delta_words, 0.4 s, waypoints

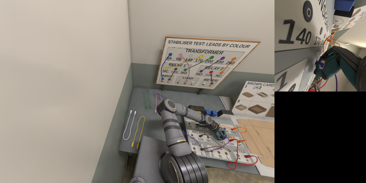R 603 712 152, 30 58 -76, 93 0 37, 3, tips 15 27 91, 15 48 92, 5 38 53. Base. Camera 765, 0 77 64, 100 0 0

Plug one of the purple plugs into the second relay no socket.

R left 3 up 8 away 5 tipaway 0 open 6t500495500i499506500m500500500 B500500500
